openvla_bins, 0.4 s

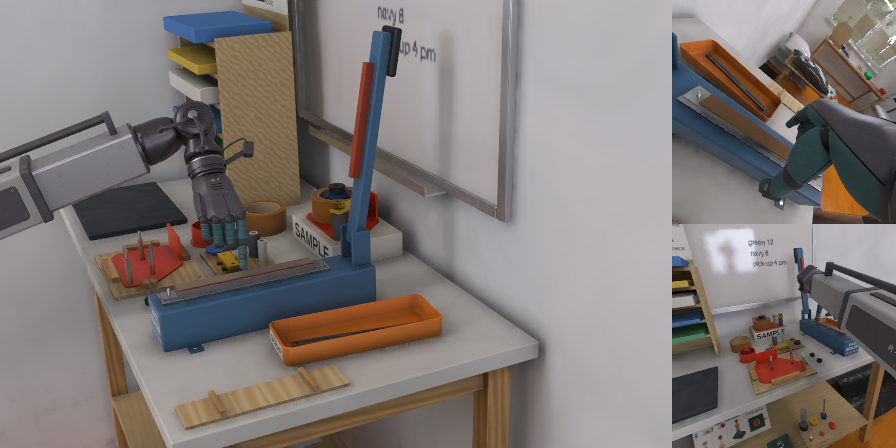R -172 50 1430, 5 93 35, 40 31 -87, 55, tips 15 -3 122, 16 98 120, 6 36 87, -9 31 79, -18 32 70. Base. Camera 1444, -4 -94 -35

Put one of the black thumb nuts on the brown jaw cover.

66 120 153 128 126 128 87 128 138 128 128 117 129 128 128 128 128 128 128 128 128 128 128 128 128
